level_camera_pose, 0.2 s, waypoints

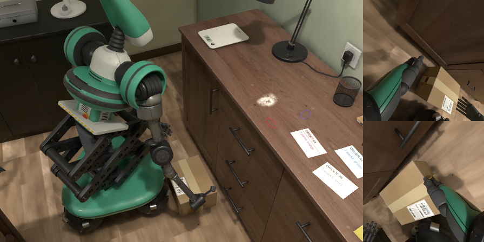R 10 1566 1019, -42 27 87, 40 91 -9, 31, tips 55 104 74, 27 145 96, 4 154 102, -17 145 98, -40 123 85. L -152 1515 1363, 48 29 -83, -52 -66 -54, 30, tips 55 -104 74, 26 -143 97, 5 -154 102, -18 -145 98, -40 -123 85. Camera 1764, -2 71 70, 100 3 0
R503892505458527587540591491031t500500500i500500500m500500500r500500500l500500500 L462879591548529417448434446030t500500500i500500500m500500500r500500500l500500500

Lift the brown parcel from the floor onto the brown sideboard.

R500891515456520587538592498029t501500501i500496503m500499501 Lm500501501
